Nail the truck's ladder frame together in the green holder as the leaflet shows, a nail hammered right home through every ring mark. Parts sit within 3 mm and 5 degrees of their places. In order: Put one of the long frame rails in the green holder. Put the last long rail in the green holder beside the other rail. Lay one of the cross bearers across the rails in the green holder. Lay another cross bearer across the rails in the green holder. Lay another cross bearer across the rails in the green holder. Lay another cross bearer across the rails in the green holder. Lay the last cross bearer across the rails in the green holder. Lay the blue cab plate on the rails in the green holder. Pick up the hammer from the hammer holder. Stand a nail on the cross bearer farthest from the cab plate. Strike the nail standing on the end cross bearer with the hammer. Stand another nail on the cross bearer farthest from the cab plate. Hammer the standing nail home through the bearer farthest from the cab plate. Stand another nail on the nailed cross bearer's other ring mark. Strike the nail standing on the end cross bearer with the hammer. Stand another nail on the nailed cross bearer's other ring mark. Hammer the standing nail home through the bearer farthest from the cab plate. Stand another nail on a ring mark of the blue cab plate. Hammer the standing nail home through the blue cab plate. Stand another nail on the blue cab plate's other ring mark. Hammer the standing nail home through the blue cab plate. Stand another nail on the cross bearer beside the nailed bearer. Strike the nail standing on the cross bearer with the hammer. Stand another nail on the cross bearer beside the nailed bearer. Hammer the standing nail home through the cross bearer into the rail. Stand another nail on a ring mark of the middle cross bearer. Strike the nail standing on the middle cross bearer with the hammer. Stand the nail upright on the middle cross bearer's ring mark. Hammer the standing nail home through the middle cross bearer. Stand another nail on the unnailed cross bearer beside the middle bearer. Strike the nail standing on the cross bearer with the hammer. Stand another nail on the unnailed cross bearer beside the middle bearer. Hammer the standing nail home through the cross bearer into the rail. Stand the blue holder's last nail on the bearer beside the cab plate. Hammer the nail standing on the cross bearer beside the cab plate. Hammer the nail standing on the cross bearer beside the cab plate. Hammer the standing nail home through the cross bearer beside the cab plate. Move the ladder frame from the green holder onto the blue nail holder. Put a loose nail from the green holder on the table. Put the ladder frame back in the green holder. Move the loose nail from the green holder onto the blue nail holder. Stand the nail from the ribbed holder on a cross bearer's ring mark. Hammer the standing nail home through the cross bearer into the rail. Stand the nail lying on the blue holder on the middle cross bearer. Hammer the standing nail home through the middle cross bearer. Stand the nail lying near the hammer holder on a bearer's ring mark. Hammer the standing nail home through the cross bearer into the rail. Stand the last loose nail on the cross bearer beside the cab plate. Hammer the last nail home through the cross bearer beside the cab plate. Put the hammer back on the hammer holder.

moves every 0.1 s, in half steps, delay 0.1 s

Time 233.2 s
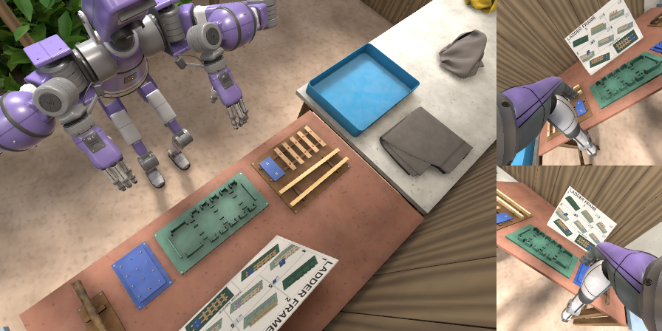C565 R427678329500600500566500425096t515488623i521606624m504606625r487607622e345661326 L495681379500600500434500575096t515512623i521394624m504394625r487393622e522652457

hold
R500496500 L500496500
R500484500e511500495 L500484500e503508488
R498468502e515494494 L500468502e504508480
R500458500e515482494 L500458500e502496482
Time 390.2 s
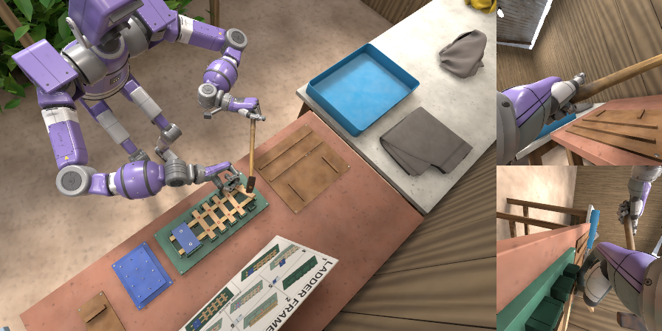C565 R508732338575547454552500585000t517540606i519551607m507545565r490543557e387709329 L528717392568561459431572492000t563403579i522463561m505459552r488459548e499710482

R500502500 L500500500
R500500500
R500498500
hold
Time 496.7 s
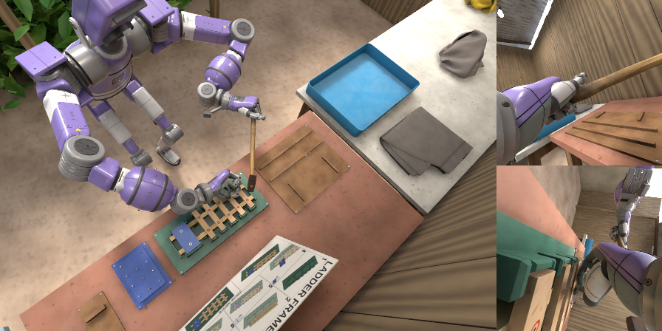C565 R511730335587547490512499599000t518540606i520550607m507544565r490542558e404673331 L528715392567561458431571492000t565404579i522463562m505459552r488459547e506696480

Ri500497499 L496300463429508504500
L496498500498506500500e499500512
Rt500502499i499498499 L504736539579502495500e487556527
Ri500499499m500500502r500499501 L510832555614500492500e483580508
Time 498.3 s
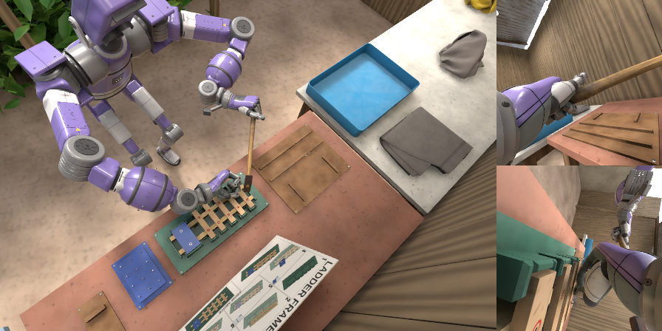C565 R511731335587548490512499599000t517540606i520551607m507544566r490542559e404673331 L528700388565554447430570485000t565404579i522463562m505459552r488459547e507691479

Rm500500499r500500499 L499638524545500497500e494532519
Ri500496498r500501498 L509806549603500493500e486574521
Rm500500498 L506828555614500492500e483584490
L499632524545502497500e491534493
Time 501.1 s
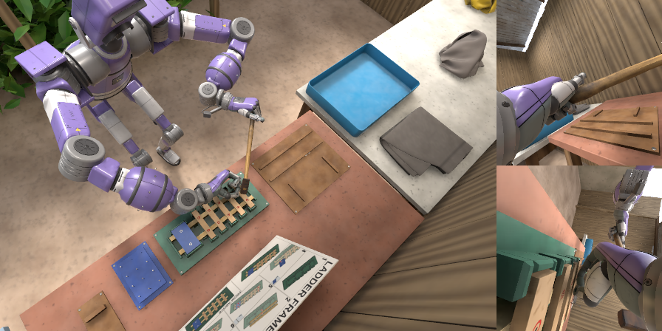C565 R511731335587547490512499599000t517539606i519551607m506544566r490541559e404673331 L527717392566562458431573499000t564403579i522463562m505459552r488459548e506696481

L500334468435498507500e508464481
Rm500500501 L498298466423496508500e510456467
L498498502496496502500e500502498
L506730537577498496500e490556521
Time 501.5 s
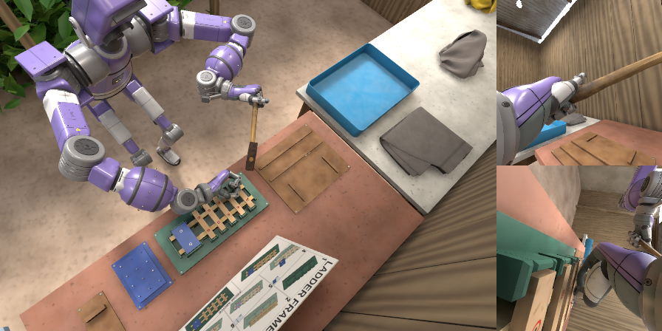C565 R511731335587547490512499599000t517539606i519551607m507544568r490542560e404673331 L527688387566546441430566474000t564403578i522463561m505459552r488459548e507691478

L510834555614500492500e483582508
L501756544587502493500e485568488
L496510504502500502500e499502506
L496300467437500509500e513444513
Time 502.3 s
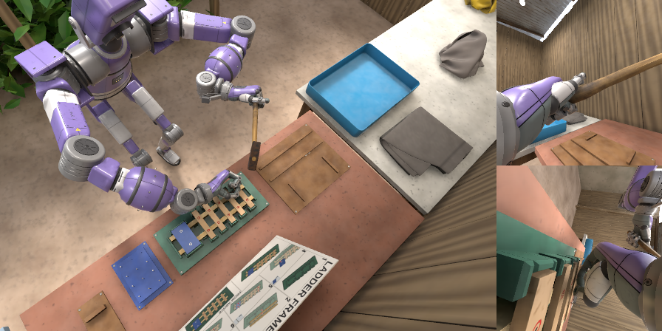C565 R511731335587547490512499599000t517539605i519551607m507544568r490542560e404673331 L527689386566546440429565472000t562402578i522463561m505459552r488459548e507692478

L508832555615502493500e481584508
L501756544589502494500e485566488
L498506504502500500500e500500504
Ri501500500 L497340475451500507500e511454513
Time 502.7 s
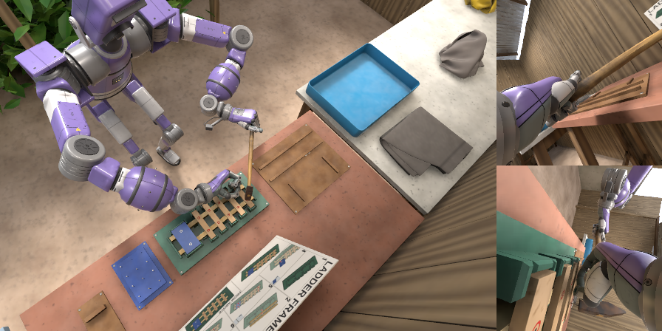C565 R511731335587547490512500599000t517539606i519551607m507544568r490542560e404673331 L528740396568568473432572511000t555394568i523461563m506461554r488464551e505702480

L499352476461500504500
L497440490t500501502
Ri500499500 L500496500502500500500t502502503
hold
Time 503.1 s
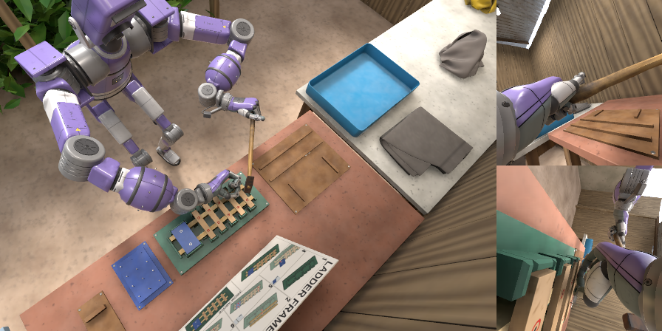C565 R511730335587547490512499599000t517539605i520551606m507544568r490542560e404673331 L528717392566562458430572495000t564403578i522463561m505459552r488459547e506697480

L501458492484500500500t500501501
L499334470439500505500e508462483
L498302466425500506500e509454473
L498500502496500502500e500500504
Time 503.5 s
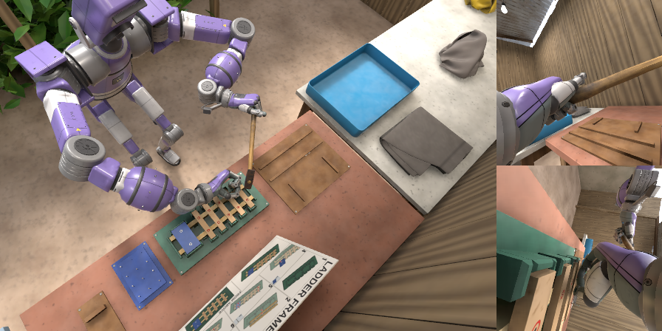C565 R511731335587548490512499599000t517539605i520551606m507544568r490542560e404673331 L528694387566550444430568477000t564403579i522463561m505459552r488459547e507691477

L504732537577500496500e489554525
L508830555614500492500e483580506
L501750544587502493500e485564486
L498508504502500500500e499502506
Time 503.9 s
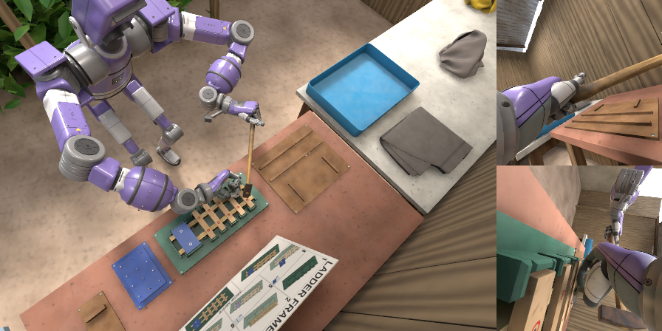C565 R511731335587547490512499599000t517539605i520551606m507544568r490542560e404673331 L528736395568567472433573511000t559397572i522462562m506460554r488462550e505703479

Ri500499500 L498304468437500509500e511448511
L498190443403500507500e518420484
L493240455415500505500t499501502e515434471
L498500504502500500500t500501501e500498502
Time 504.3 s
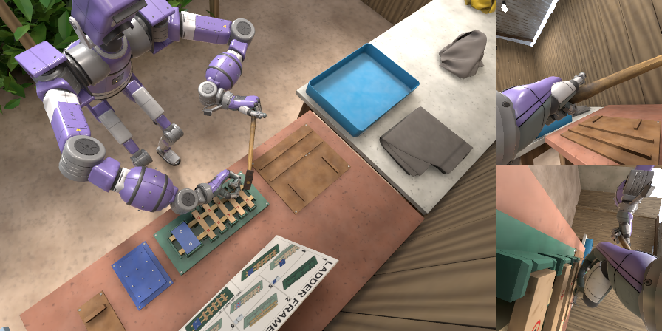C565 R511731335587547490512499599000t517539605i520551607m507544568r490542560e404673331 L527694387566548442430567476000t563403578i522463561m505459552r488459547e507691477

L506730539581500495500t501502502e489554525
L508828555615500493500e483580506
L501752544589502494500e484566484
L498508504502500500500e499502506
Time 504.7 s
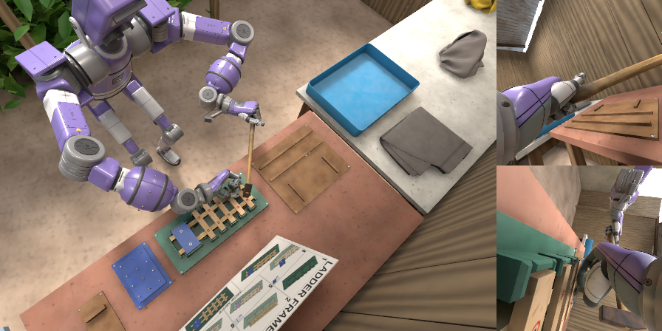C565 R511731335587548490512500599000t517539605i520551606m507544568r490542560e404673331 L528737395568567472433573511000t558397572i522462562m506460554r488462550e505703479

L498302468437500509500e511446509
L498192443405500508500e518420484
L493238455415500505500t499500501e515436473
L498502504502500500500t500501501e500498502
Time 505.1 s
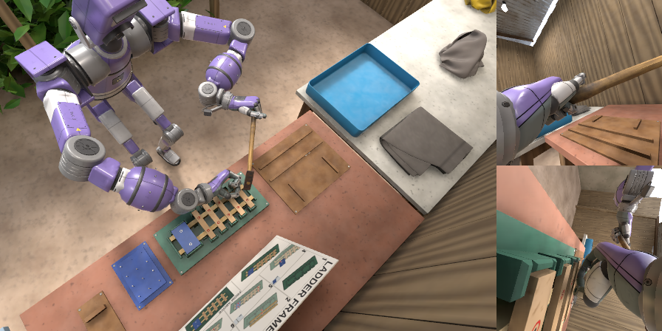C565 R511731335587547490512499599000t517539605i520551607m507544568r490542560e404673331 L527695387566549443430567476000t563403578i522463561m505459552r488459547e507691477

L506730539581500495500t502502502e489552525
L508834557617500493500e483582508
L503758547589502492500e485566490
L497508506502502500500e497502506
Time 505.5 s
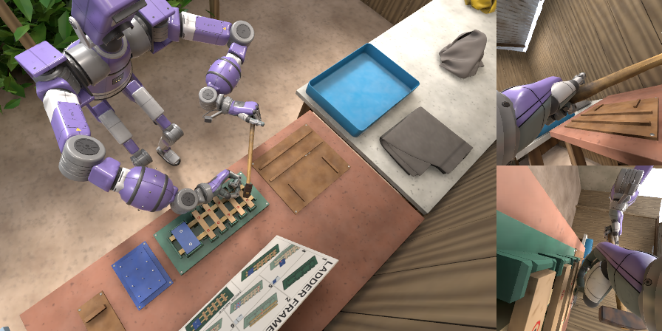C565 R511731335587547490512499599000t517539605i520551606m507544568r490542560e404673331 L528737395568567472432573511000t559397572i522461562m506460554r488462551e505704479

L496300467437500509500e513444511
L498192443405500508500e518420484
L495234453413500505500t498500501e513436469
L498492502498500502500t500501501e500496502
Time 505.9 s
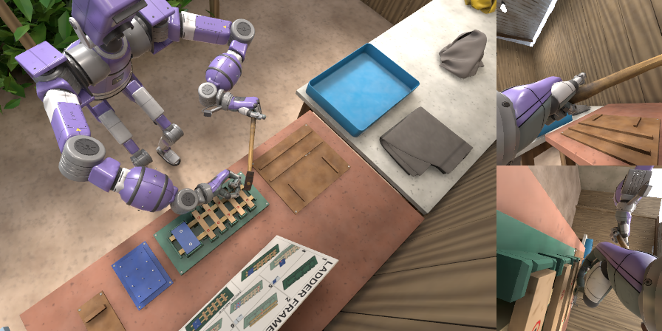C565 R511731335587548490512499599000t517539605i520551607m507544568r490542560e404673331 L527696387566549443430567476000t564403579i522463562m505459552r488459547e507691477

L506730539581500495500e487556523
L508834557618500491500e483580506
L501758546591502492500e485566486
L498506504502502500500e499500506
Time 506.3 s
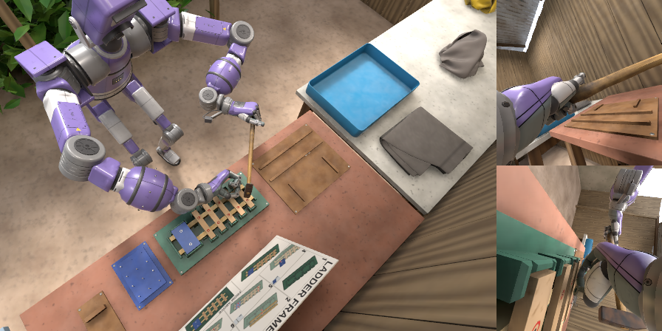C565 R511731335587547490512499599000t517539605i520551606m507544568r490542560e404673331 L528738395569567472433573511000t558397572i522461562m506460554r488462550e505704478

L496300467437500509500e513444513
L496190443404500510500e518420486
L495238453415500505500t499501501e515434473
L498494502500500500500t500501501e500498500
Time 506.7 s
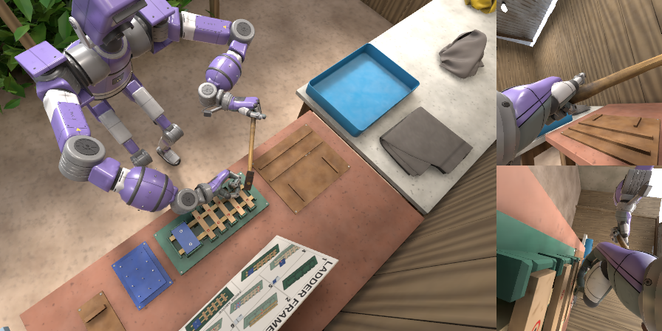C565 R511731335587547490512499599000t517539605i520551607m507544568r490542560e404673331 L527696387566549443429567476000t563403579i522463562m505459552r488459547e507691477

L506730539581500495500t502502502e489554525
L508832557615500493500e483580508
L503760547591502492500e483566486
L498508504502502500500e499500506
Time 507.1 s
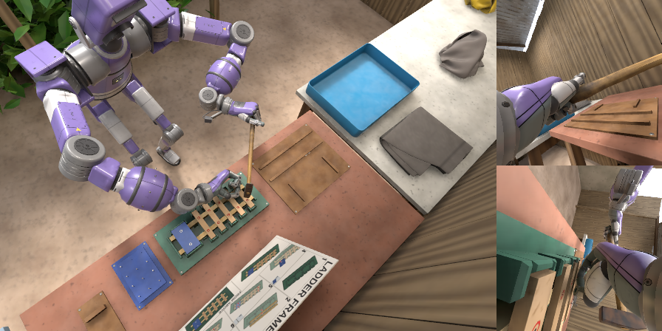C565 R511731335587548490512499599000t517539605i520551606m507544568r490542560e404673331 L528738395568567472432573510000t559397572i522461562m506460554r488462550e504704478

L495344475451502507500e510456515
L497350475461500504500
L497436490t500501502
Lt501502502
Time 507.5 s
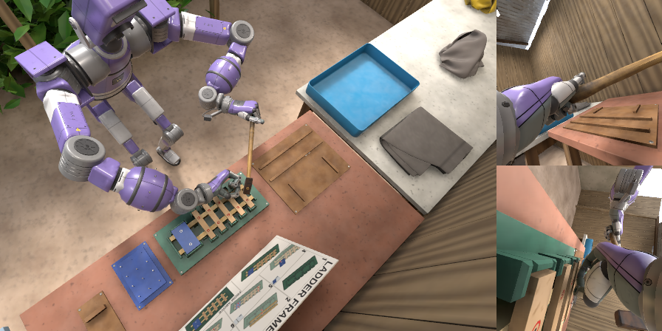C565 R511731335587547490512499599000t517539605i520551607m507544568r490542560e404673331 L527719392566561457430572494000t563403578i522463562m505459552r488459547e506698480

L502498498
hold
hold
L500498498
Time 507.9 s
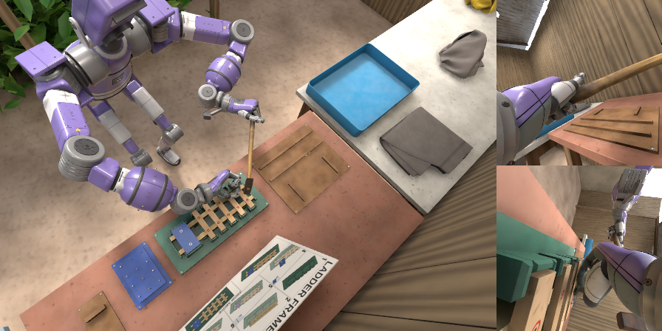C565 R511731335587548490512499599000t517539605i520551606m507544568r490542560e404673331 L527719392567562459431572496000t563403579i522463562m505459552r488459547e506698480

hold
hold
R486490498 L500498500494500501500
R472470497e462480484
R459454491500506498500t501499500i500502500m500500502r500499502 L500498500
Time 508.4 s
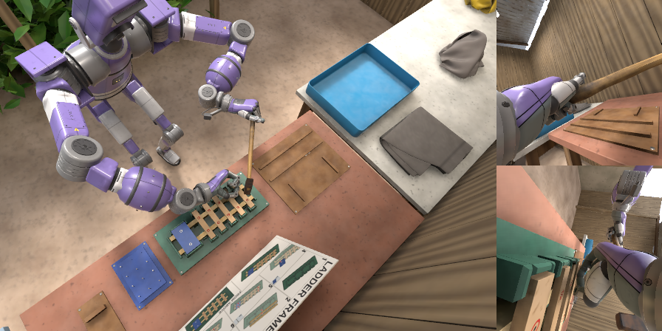C565 R508728335587548490512499599000t517539605i520551607m507544568r490542560e401671329 L528719391567562458431572495000t563403579i522463562m505459552r488459547e506698480

R447458484498512498500t500496501i499507501m500500504r500499504
R437474471498520500500t501493501i499510501m500500506r500499505
R426490460498530500500t500494501i498509501r500499504
R419498453500534498500i499505500
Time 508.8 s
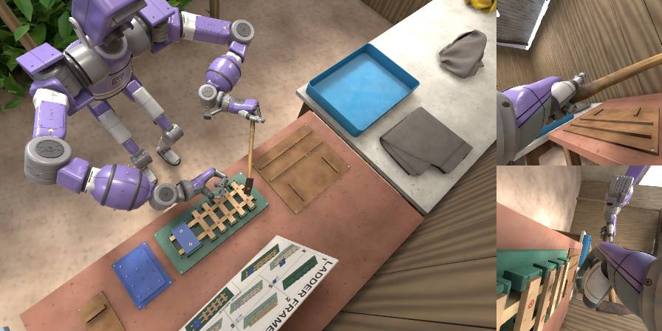C565 R495722328585547476527501596003t518533606i519560608m507544574r490540565e383666324 L528719392567562458431572495000t563403579i522463562m505459552r488459547e506698480

R419500453500536498500t500499500r500500501
R421500453498536500500
R423500453498536500500
R423500453498534500500i500499500
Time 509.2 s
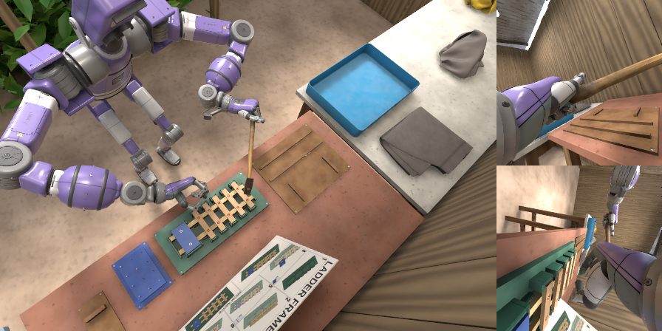C565 R478722317576546453552501585005t517532606i518562608m507544574r490540566e362668322 L528719392567562458431572495000t563403579i522463562m505459552r488459547e506698480

R421500451498536498500
R423500451498536498500
R423502451498536500500
R425500452498536500500
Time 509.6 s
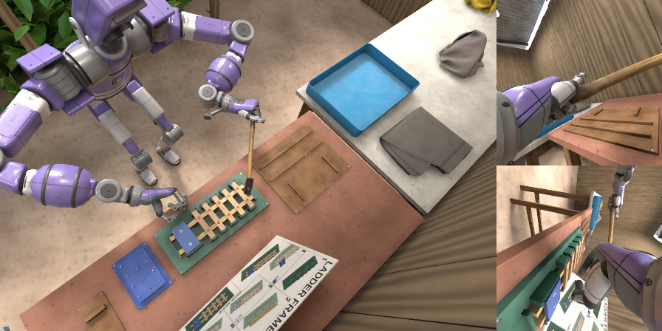C565 R460722305561544434573502568005t517532606i518561608m507544574r490540566e344673324 L528719391567562458431572495000t563403579i522463562m505459552r488459547e506698480

R425500452498536498500
R423500451498536498500
R423500451498536500500
R425500450498536500500
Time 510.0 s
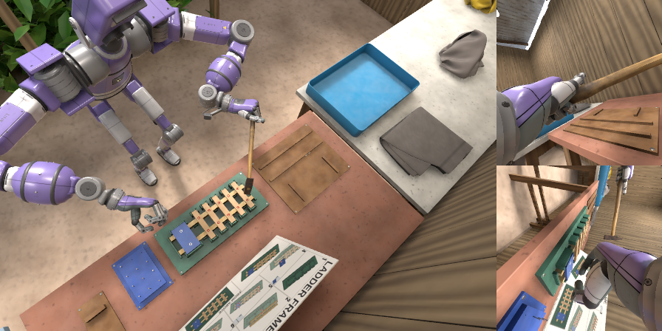C565 R443721294542543420588501547005t517532606i518561608m507544574r490540566e331679329 L528719391567562458431572495000t563403579i522463562m505459552r488459547e506698480

R423502449498536498500
R425500450498536498500
R427506450498536500500
R443528450498528500500
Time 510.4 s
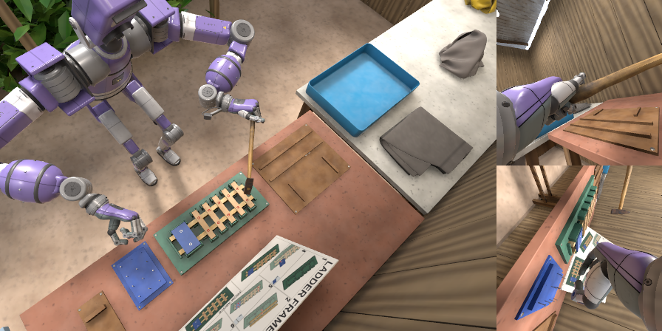C565 R426722282519541411598501521005t517532606i518561608m507544574r490540566e322682334 L528719392567562458431572495000t563403579i522463562m505459552r488459547e506698480

R463552454500518500500
R483554468500508500500
R496544479500504500500
R501522492
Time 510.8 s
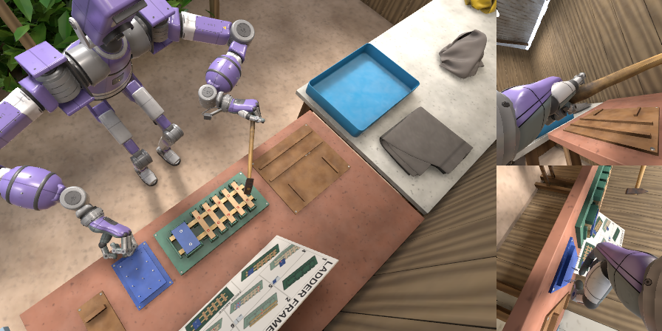C565 R420732274511541410599501513005t517532606i518561608m507544574r490540566e324683333 L528719391567562458431572495000t563403579i522463562m505459552r488459547e506698480

hold
hold
hold
R501506490
R502512478
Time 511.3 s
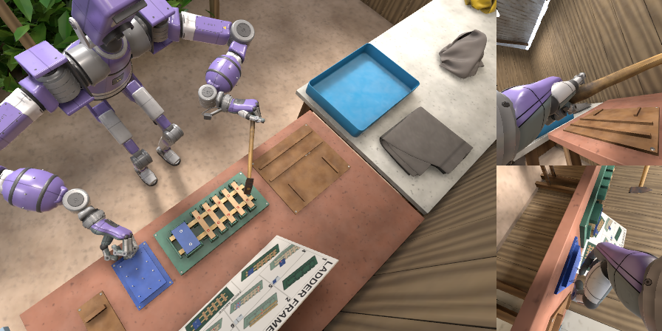C565 R420733274511541410599501513005t517532606i518561608m507544574r490540566e325683332 L528719392567562458431572495000t563403579i522463562m505459552r488459547e506698480

R503514474
R503512476
R502508486498500500500
hold
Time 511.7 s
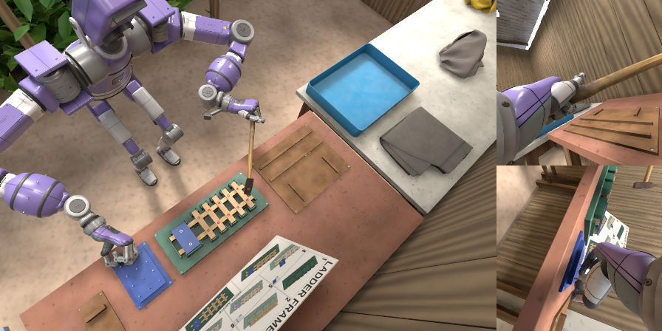C565 R421736269511541410599501513005t517532606i518561608m507544574r490540566e328684330 L528719391567562458431572495000t563403579i522463562m505459552r488459547e506698480

hold
hold
Rt500505500i500495500
hold
Ri501495500
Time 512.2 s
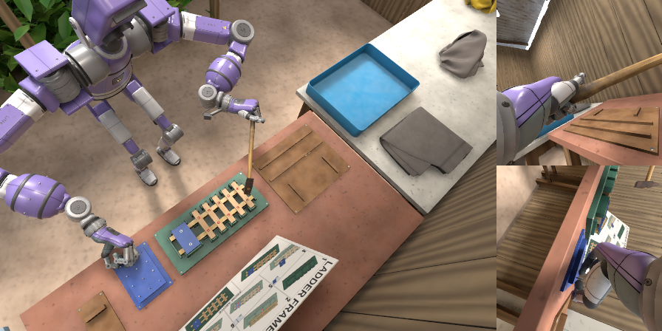C565 R421736269511541409599501513002t517534606i518559608m507544574r490540566e328684330 L528719391567562458431572495000t563403579i522463562m505459552r488459547e506698480

Ri501495500
Rt500501500i501495500
Rt500501500i500496500
Rt500502500
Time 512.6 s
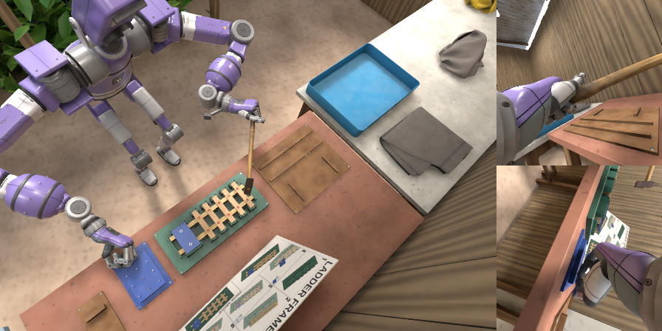C565 R421736269511541409599501513000t518538606i519553608m507544574r490540566e328684330 L528719392567562458431572495000t563403579i522463562m505459552r488459547e506698480

Rt500504500
Rt500504500
Rt500500499i500498499
Rt500502498i501496498m500500498r500500498
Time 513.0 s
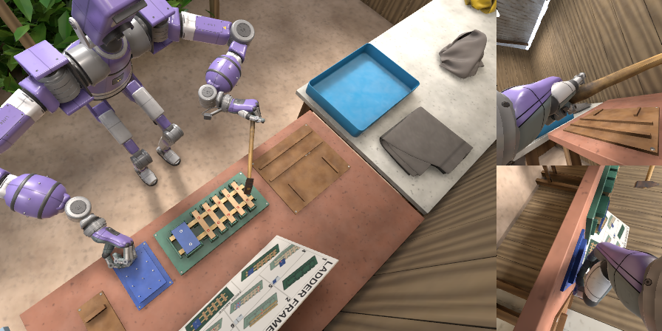C565 R421736269511541409599501513000t518540607i519552608m507544574r490540566e328684330 L528719392567562458431572495000t563403579i522463562m505459552r488459547e506698480

Ri501495497m500500497r500500497
Rt501503498m500500497
Rm500500497r500500497
Rm500500497r500500497
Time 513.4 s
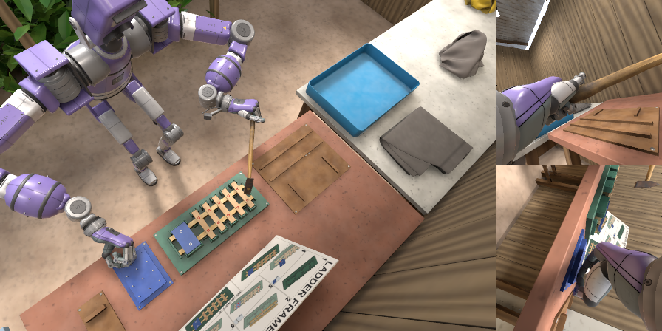C565 R421736269511541409599501513000t518539606i519551608m507544571r490540563e328684330 L528719392567562458431572495000t563403579i522463562m505459552r488459547e506698480

Rt500502499i500498499m500500497
Rm500500497r500501498
hold
hold
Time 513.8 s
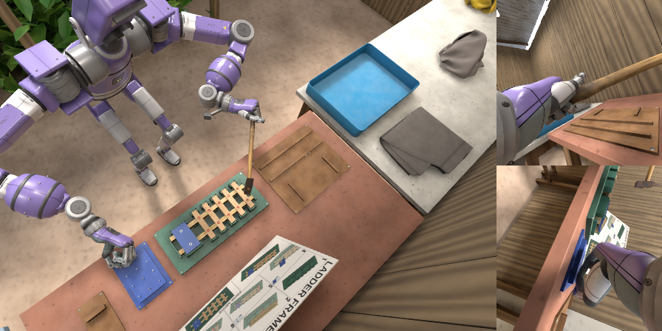C565 R421736269511540409599501513000t518539606i519551608m507544568r490541560e328684330 L528719392567562458431572495000t563403579i522463562m505459552r488459547e506698480

Rm499500501
hold
R500500498
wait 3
R498498500t500503499
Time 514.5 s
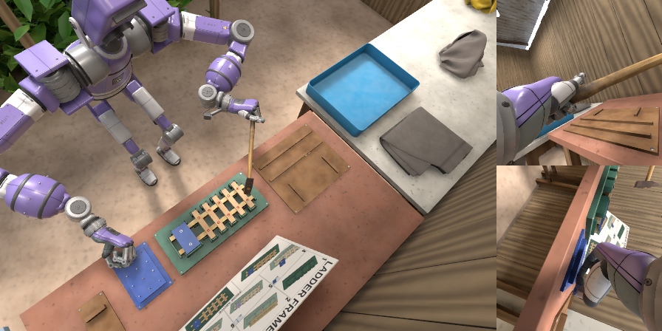C565 R421736269511541409599501513000t518539606i519551608m506544568r490541560e328684330 L528719392567562458431572495000t563403579i522463562m505459552r488459547e506698480

R498496502i501497499m500500499
R500492502i501497498m500500498r500501499
R500490500t500502499i500498498m500500499
R500488500
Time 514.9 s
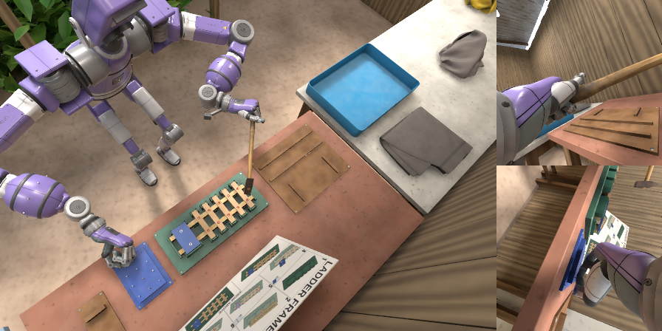C565 R421735269511540409599501512000t518539606i520551608m506544567r490542559e327683331 L528719391567562458431572495000t563403579i522463562m505459552r488459547e506698480

R500488500m500500501r500499501
R500488502
R500490502
hold
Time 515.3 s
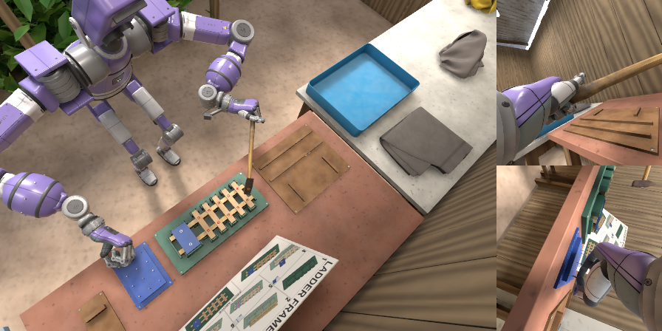C565 R421733269511540409599501513000t517540606i519551607m506544567r490541560e326683331 L528719391567562458431572495000t563403579i522463562m505459552r488459547e506698480

hold
hold
R500478500
R504458500
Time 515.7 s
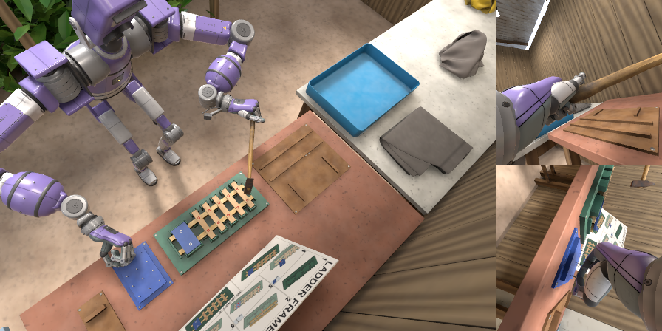C565 R421731269511541409599501512000t517540606i519551607m506544567r490541560e326683331 L528719391567562458431572495000t563403579i522463562m505459552r488459547e506698480

R519450506
R541456515500498500500e522482486
R568468524500494500500e545476475
R587482530500494500500e568474465
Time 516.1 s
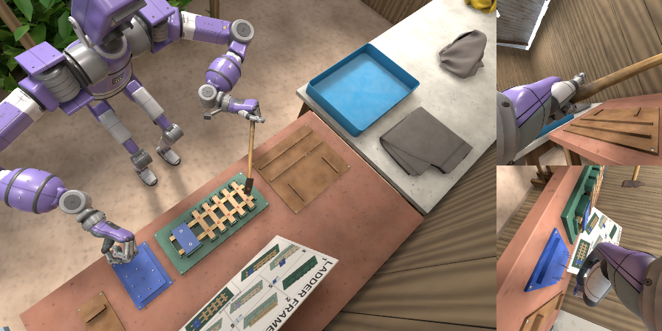C565 R430721272513540409599500515000t517540606i519551607m506544567r490541560e330679329 L528718391567562458431572495000t563403579i522463562m505459552r488459547e506697480

R597490533500494500500e580478467
R599490533500494498500e582480471
R597490533500494498500e581482477
R595490533500492500500e587484481
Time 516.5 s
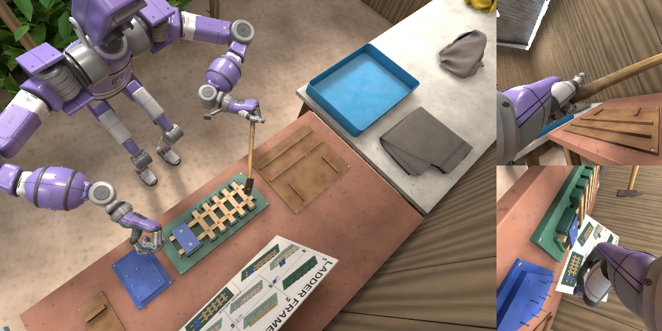C565 R451719279517540410598500519000t517540606i519551607m506544567r490541560e348675323 L528718391567562458431572495000t563403579i522463562m505459552r488459547e506697480

R595490535500492500500e584484487
R595490533500494500500
R599490533500494500500
R597490533500494500500
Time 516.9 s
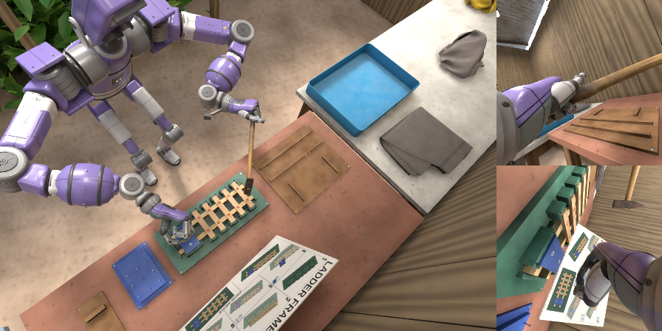C565 R472717286521541411597500523000t517540606i519551607m506544567r490541560e368672321 L528719392567562458431572495000t563403579i522463562m505459552r488459547e506697480

R595490535500492500500e588490508
R593490532500492500500e585486515
R589488530500494500500t501502499
R583488529500494498500i500498499
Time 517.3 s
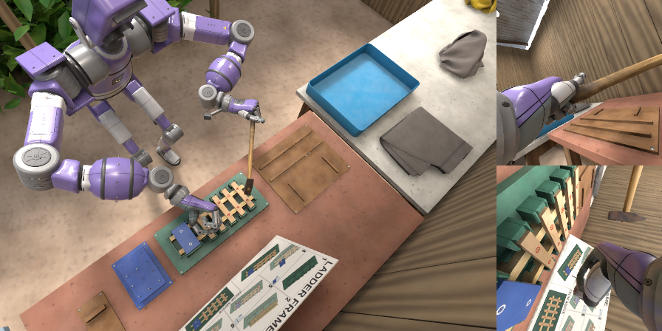C565 R493715293526541412596500528000t517540606i519551607m506544567r490541560e386670324 L528718391567561458431572495000t563403579i522463562m505459552r488459547e506697480

R566498525500494500500
R548496517i501497499r500501499
R525496509m500500499
Ri500498499
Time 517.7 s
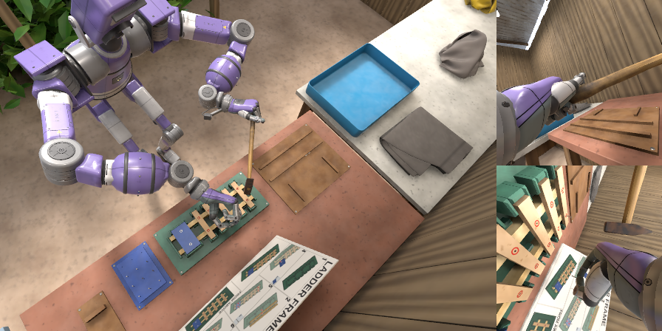C565 R504714297528541413595501530000t518540606i520551608m506544567r490542559e396670327 L528719392567562458431572495000t564403579i522463562m505459552r488459547e506697480

R498498500500498498500m500500501r500500501
Rm500500501
hold
R500500500 L498476496488500503500
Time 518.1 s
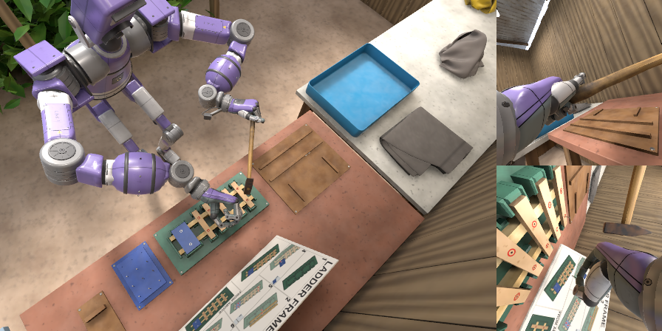C565 R503714297529541413595500531000t518540606i519551608m506544567r490542560e396671327 L528719391567562458431572495000t564403579i522463562m505459552r488459547e506697480

L499360476447500504500e509470491
L496280461419500505500e513452473
L495446493478502502500e502490498
L502692534565500497500e489546523
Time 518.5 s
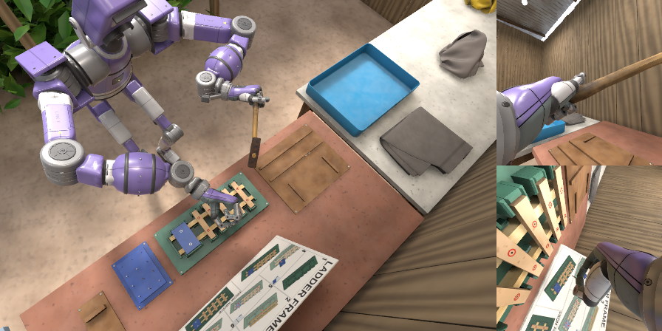C565 R503714297529541413595499531000t518540606i519551608m506544567r490542560e395671327 L527694387566548442430566475000t563402577i522462561m505459552r488459548e507691478

L508826555614500492500e483578510
L504790551602502491500e484572482
L496560514520502500500e496516500
L493334475447500508500e510456515
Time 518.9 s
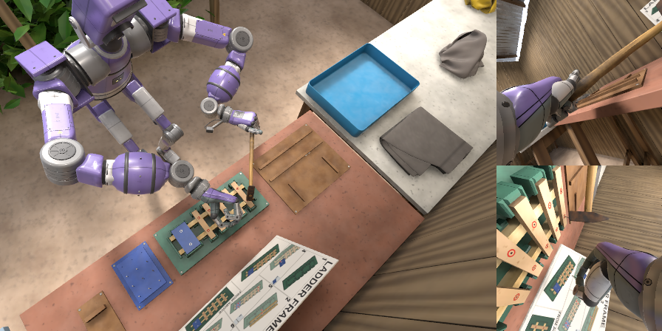C565 R503714297529541413595500531000t518540606i519551608m506544567r490542560e395671327 L528739396567567470432573509000t558396570i523461563m506460553r488463549e505703480

L496202447409500508500e517422494
L494210449407500506500t499501502e515428469
L496440496484500500500t500501501e502484496
L504688533569500493500t502502501e492544521
